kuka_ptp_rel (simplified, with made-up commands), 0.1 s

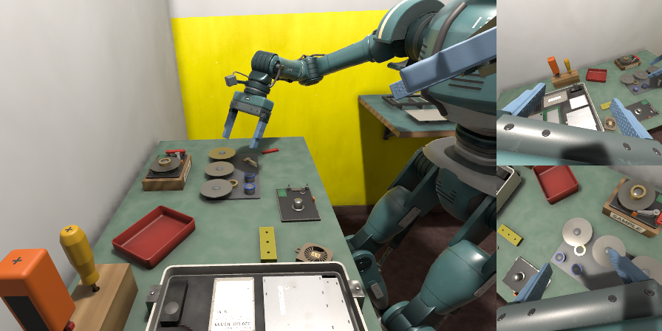R joints 52 48 -50 107 -119 76 14, 531 -192 133, 43 28 -86, 54 -84 0, 97. L joints 16 85 14 136 -98 58 6, 432 268 381, 81 -36 -46, -54 -78 -33, 110. Torso joints 388. Base. Camera 657 532 461, -17 -86 -49, -98 22 -3

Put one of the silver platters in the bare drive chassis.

R: PTP_REL {A1 0.31, A2 -2.37, A3 -0.93, A4 -3.19, A5 -1.21, A6 -0.94, A7 -0.87}
